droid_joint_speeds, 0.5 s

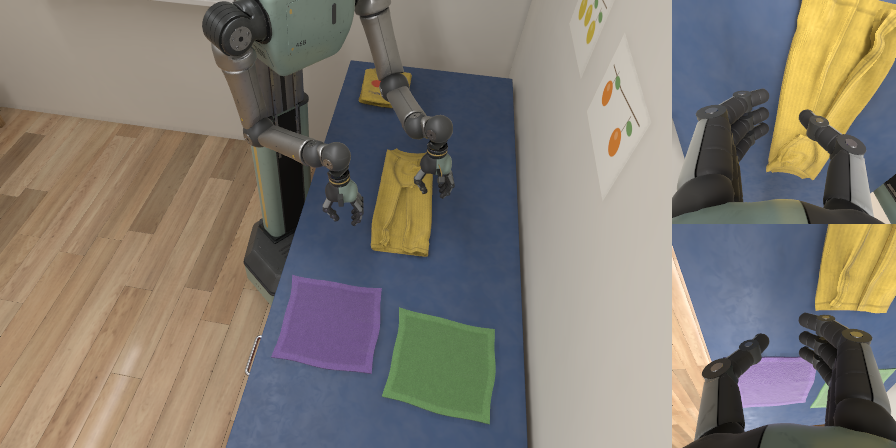R joints -2 -5 -6 116 -7 -108 -37, 452 -149 921, 10 7 -99, 64 76 12, 35, tips 0 -27 145, 23 25 147, 0 25 147, -23 25 147. L joints 20 6 -30 95 36 -109 42, 543 135 924, 8 4 -100, -65 -75 -8, 35, tips 0 27 145, 23 -25 147, 0 -26 147, -23 -25 147. Torso joints 868. Base. Camera 1202 -803 2071, -49 41 -77, 63 77 0

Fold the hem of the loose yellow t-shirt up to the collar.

[0.10, -0.13, 0.06, -0.06, -0.11, -0.04, -0.61, 0.70, 0.000, -0.002, 0.000, 0.000, 0.002, 0.000, 0.000, 0.002, 0.000, 0.000, 0.003, 0.000, 0.21, -0.05, -0.16, -0.21, 0.21, -0.04, 0.57, 0.71, 0.000, 0.002, 0.000, 0.000, -0.002, 0.000, 0.000, 0.000, 0.000, 0.000, -0.002, 0.000, 0.001, 0.000, 0.000, 0.000]
